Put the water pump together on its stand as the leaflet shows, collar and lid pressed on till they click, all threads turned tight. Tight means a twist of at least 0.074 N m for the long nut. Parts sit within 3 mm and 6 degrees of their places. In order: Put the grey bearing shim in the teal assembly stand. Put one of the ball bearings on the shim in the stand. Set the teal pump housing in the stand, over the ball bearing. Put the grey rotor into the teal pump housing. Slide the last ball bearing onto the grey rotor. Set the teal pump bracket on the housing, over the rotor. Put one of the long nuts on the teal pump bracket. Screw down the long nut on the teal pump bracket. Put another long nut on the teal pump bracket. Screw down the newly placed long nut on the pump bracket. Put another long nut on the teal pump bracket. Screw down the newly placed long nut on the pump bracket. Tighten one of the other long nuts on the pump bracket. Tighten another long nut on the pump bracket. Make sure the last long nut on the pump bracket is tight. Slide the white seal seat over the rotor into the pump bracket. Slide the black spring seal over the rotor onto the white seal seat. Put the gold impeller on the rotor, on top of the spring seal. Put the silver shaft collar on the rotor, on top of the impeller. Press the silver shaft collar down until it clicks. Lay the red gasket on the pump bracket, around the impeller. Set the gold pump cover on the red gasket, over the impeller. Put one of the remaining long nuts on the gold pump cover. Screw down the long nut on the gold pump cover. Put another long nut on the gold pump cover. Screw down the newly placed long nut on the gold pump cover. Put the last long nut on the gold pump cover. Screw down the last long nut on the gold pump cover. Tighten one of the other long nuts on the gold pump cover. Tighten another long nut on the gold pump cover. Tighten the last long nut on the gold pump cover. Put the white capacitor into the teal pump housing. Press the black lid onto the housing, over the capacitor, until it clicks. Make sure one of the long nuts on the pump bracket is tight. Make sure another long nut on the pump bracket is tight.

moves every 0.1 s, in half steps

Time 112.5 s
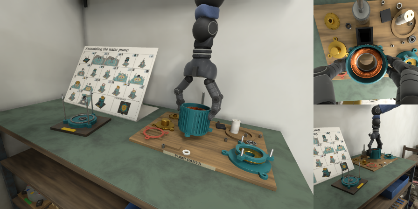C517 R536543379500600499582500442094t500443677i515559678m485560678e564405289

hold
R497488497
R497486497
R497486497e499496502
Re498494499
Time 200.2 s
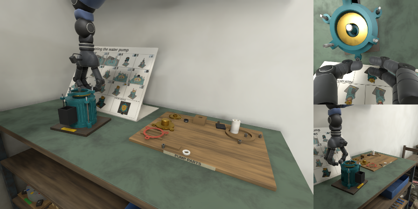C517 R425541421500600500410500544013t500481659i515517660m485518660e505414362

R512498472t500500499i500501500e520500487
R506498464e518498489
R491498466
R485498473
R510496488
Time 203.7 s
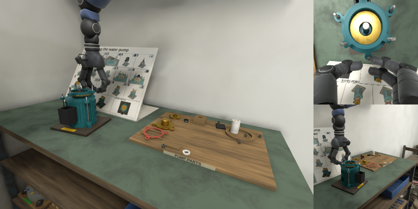C517 R432541420500600500410500544015t500481658i515520661m485518660e510412359

R521498506i500496499
R474498505t500500501i500495498
R427498508
R442496498
R491496483i500501500e502498499
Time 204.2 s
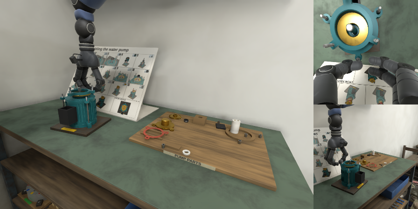C517 R425541421500600500410500544013t500481659i515516660m485518660e505414362

R513498470e523496486
R506498464
R491498468t500501499
R483496478
R508498488
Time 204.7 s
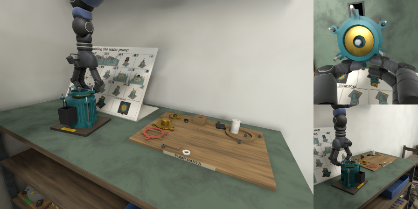C517 R426541414499600500410500544015t500480659i515517660m485518660e508413360

R536498498t500502499
R532498512
R507498519
R500498523t500499500
R510498524
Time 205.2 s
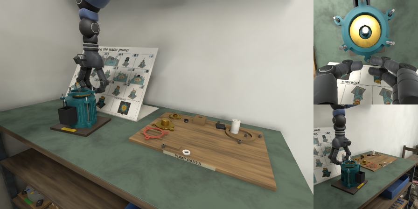C517 R431541419499600500410500544015t500481658i515520661m485518660e510413359

R523498515
R521496506i500497499e505494497
R474496505i500496499
R427496506i500496499
R443498496
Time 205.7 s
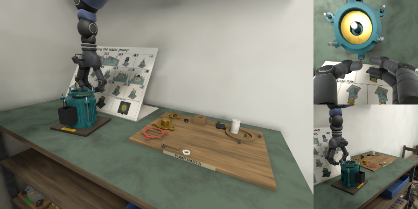C517 R425541421499600500410500544014t500480658i515516660m485518660e506413361

R490498485i500501500
R512498472t500501500i500501500
R506498464
R491496468
R486496477t500502500
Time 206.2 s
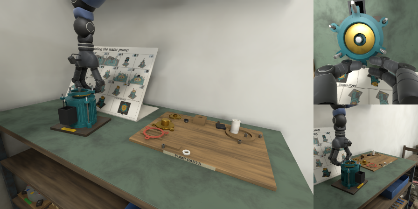C517 R426541415499600500410499544015t500480659i515517660m485518660e508414360

R509498490e513496491
R535498500
R530498511
R508498517
R501498523t500499500
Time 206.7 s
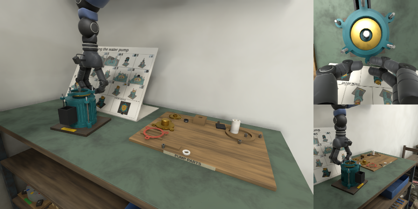C517 R430541417499600500410499544014t500482659i515519661m485518660e510413358

R510498524
R521498514
R521496506i500497499
R474496505i500496499
R427498506e449506533
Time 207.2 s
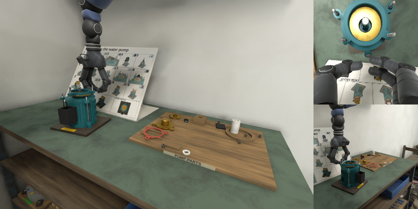C517 R429541421499600500410499544014t500481659i515517660m485518660e509413359

R443498496
R490496485i500501500
R512496472i500501500
R508498465
R502498471t500501499
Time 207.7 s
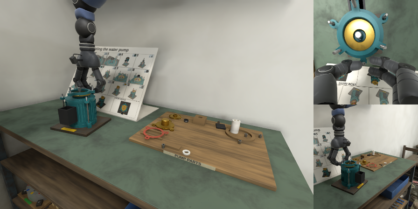C517 R427541416499600500410500544015t500480659i515517660m485518660e508413360

R503496482t500502499
R502498492
hold
hold
hold
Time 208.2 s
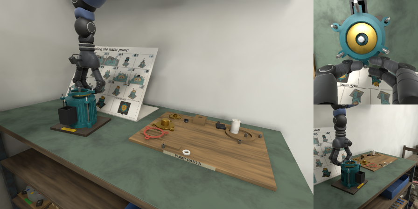C517 R428541415500600500410500544013t500481658i515517660m485518660e509413359

hold
hold
R499496498
hold
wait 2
R512498495
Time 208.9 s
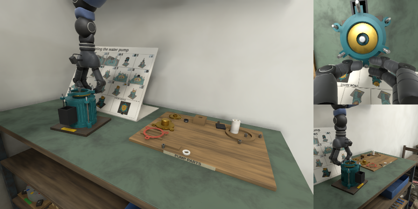C517 R428541415500600500410500544013t500481658i515517660m485518660e510413359

R523498494
R513496506
R499496518
R499498525
R509498526i500498499
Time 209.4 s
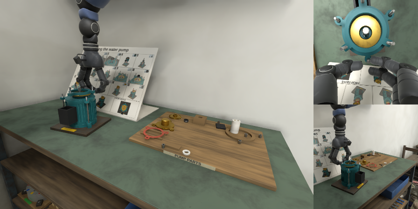C517 R431541418500600500410500544015t500481658i515520661m485518660e510413359

R523498515i500497499e505492497
R523496507i500496499e507496496
R475496505e482506511
R427498508i500495498e446512534
R442496498i500497498
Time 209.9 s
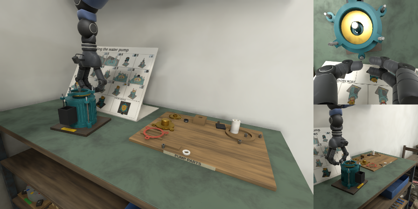C517 R425541421499600500410500544013t500482658i515516660m485518660e506413361

R490496485i500500499
R513500470i500501501
R506498464t500498501
R490498464i500501501
R482498470
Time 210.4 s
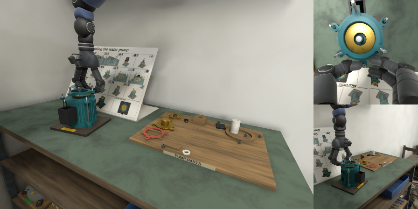C517 R426541415499600500410499544015t500480659i515517660m485518660e508413360

R510498488
R537498501
R532500512
R507498519
R501498523t500501500
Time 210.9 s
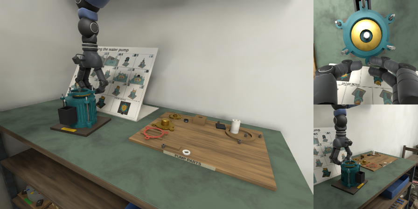C517 R430541417499600500410499544015t500480659i515519661m485518660e511413358

R511496526e492494506
R522498517
R521498506i500496498
R474498505
R427496506i500495498
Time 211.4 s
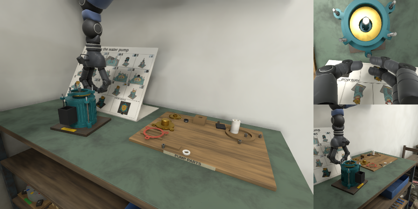C517 R430541421499600500410499544014t500481659i515517660m485518660e509413359

R443496496i500498499
R491496483i500500501
R512498472i500501501
R506498466
R489498466t500499500e505502497
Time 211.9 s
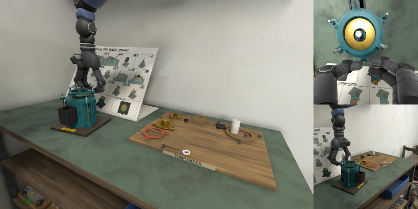C517 R427541416499600500410500544014t500480659i515517660m485518660e508414360

R481496473e500500500
R495496490t500501499e502502499
R514498502e511500493
R517500505
hold
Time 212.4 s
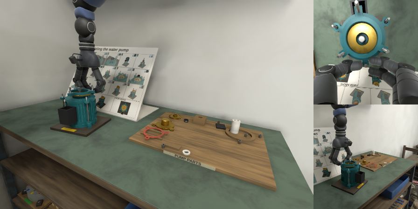C517 R428541415500600500410500544014t500481658i515517660m485518660e509413359

hold
hold
hold
R497498497
hold
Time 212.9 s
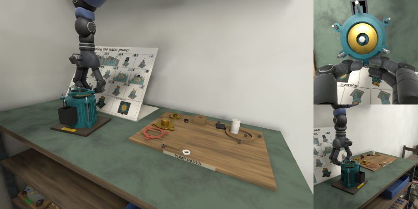C517 R428541415500600500410500544014t500481658i515517660m485518660e509413359

R497500497
hold
hold
hold
R511496497
R524496497
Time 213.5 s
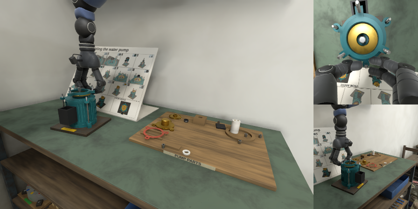C517 R429541415500600500410500544014t500481658i515517660m485518660e510413358

R515496506
R499496518
R501498525i500499499
R511498526
R523498515
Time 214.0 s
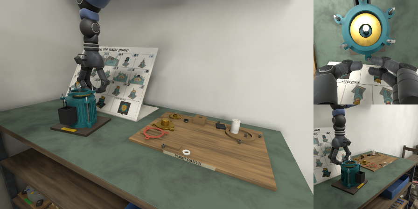C517 R431541419500600500410500544016t500481658i515520661m485518660e510413359

R521498506i500496498
R475498505e476498516
R427496508i500495498e449504533
R442496498
R491496483i500500501
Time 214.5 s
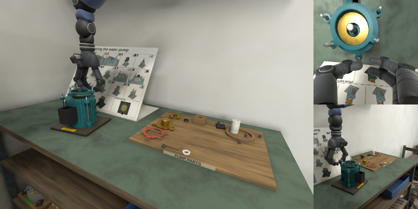C517 R425541421500600500410500544013t500481658i515516659m485518660e505413362

R513498470i500502501
R506498464t500499501
R489500466
R480500461t500497502
R487500467
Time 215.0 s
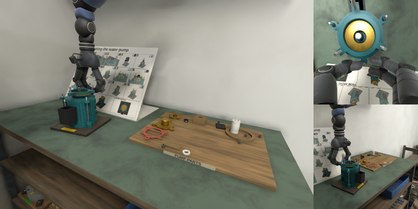C517 R426541415499600500410500544016t500479659i515517660m485518660e508413360

R510498495
R515500505
R509502505t500501499
hold
hold
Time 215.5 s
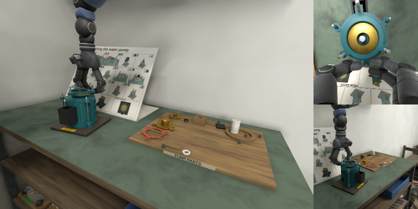C517 R428541415499600500410500544014t500481659i515517660m485518660e510413359

hold
hold
R497496497
hold
R498496499
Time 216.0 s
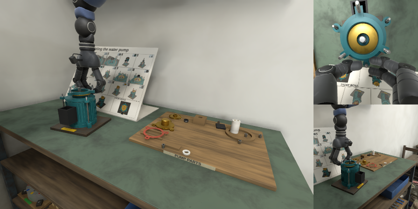C517 R428541415500600500410500544014t500481658i515517660m485518660e510413359

hold
hold
hold
R510498495
R521498494
R512498503
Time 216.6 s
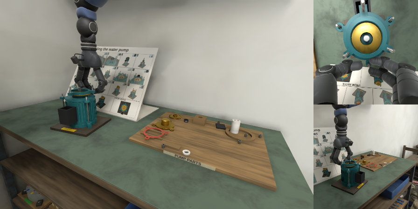C517 R430541415500600500410500544014t500481658i515518660m485518660e512413357

R499498516
R499498525e487496509
R511498526
R522498517i500497499
R521498506
